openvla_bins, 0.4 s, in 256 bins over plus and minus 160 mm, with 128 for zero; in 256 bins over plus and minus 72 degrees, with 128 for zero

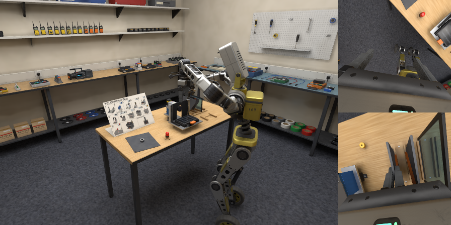R 187 -141 2149, -23 77 59, 77 -23 60, 5. L 94 -97 1333, 1 92 40, 38 -37 85, 110. Base. Camera 874, -1 -92 -39

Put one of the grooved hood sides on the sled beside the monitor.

127 116 122 128 128 128 0 128 128 128 128 128 128 255 128 128 128
